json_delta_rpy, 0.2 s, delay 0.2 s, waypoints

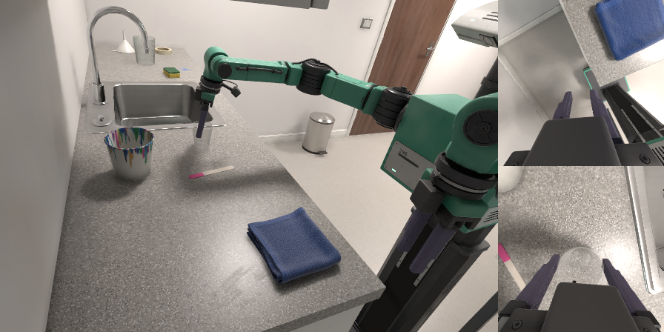R 517 -525 66, 17 -6 -98, -35 -94 -1, 74. L 354 161 173, -1 0 -100, -34 -94 0, 30. Camera 749 336 507, -38 -75 -54, -92 37 12

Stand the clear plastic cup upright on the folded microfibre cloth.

{"right": {"position": {"x": 0.0, "y": -0.1, "z": 0.2}, "rotation": {"roll": -0.1, "pitch": -0.2, "yaw": 0.3}, "grip": 0.85}, "left": {"position": {"x": 0.1, "y": -0.1, "z": 0.0}, "rotation": {"roll": -0.1, "pitch": 0.0, "yaw": 0.0}}}
